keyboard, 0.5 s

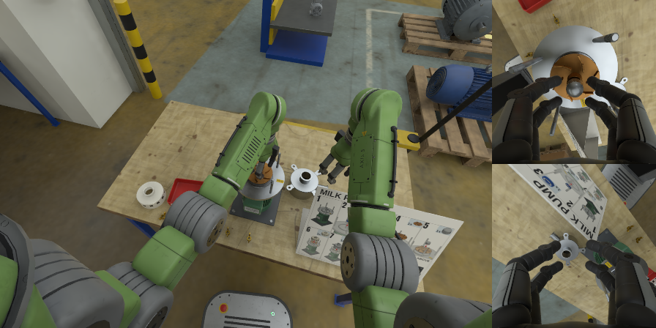R 272 590 369, 0 100 0, -88 0 -48, 36, tips 18 -26 147, 18 26 147, -18 26 147, -18 -26 146. L 51 648 426, 0 100 -1, 57 0 82, 36, tips 19 26 147, 18 -26 147, -18 -26 147, -18 26 147. Base. Head 6 56. Camera 1654, 0 83 56, 100 0 0

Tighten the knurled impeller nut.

L> d3 f1 w8 q63
